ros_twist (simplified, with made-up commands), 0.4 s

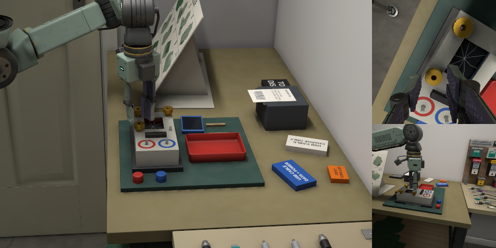R 476 -340 114, 0 0 -100, 100 8 0, 32. Camera -84 -1502 767, 45 76 -47, 87 -50 2

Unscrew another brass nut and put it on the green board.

twist: {linear: {x: -0.001, y: 0.000, z: -0.027}, angular: {x: 0.00, y: 0.00, z: -0.01}}
gripper: {position: 0.032}
